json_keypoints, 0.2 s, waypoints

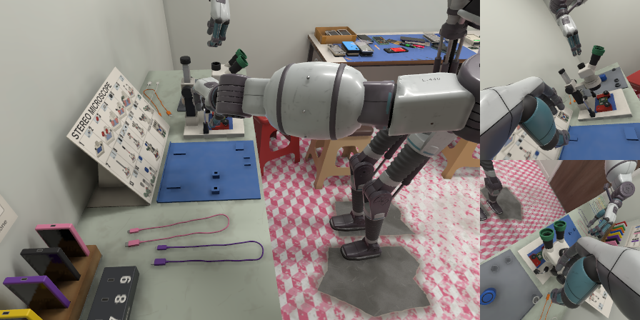R 777 -127 1132, 36 -31 -88, -19 90 -40, 41, tips 21 27 153, 33 89 154, 9 89 155. L 786 238 1025, 21 -37 -91, -45 79 -42, 47, tips 21 -24 153, 34 -92 155, 9 -92 154. Base. Camera 718 980 1478, -3 -76 -65, -100 4 -1
{"right": {"points": [732.9, -89.6, 1237.1, 782.4, -154.5, 1143.9, 770.9, -99.4, 1119.6], "thumb": [21.2, 27.3, 153.3], "index": [33.3, 89.0, 154.3], "middle": [9.1, 88.8, 154.6]}, "left": {"points": [760.6, 282.4, 1134.2, 770.8, 264.7, 1011.2, 801.1, 212.0, 1039.6], "thumb": [21.1, -24.3, 152.9], "index": [34.0, -92.0, 155.0], "middle": [9.4, -91.7, 154.4]}, "base": [0.0, 0.0, 0.000]}

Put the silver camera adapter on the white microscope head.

{"right": {"points": [771.1, -101.1, 1217.6, 807.0, -168.6, 1120.1, 803.7, -111.1, 1098.5], "thumb": [21.0, 27.1, 153.4], "index": [33.3, 89.1, 154.3], "middle": [9.1, 89.1, 154.6]}, "left": {"points": [760.6, 282.4, 1134.0, 770.7, 264.6, 1011.1, 801.0, 211.9, 1039.5], "thumb": [21.0, -24.4, 152.9], "index": [34.0, -92.6, 155.0]}}
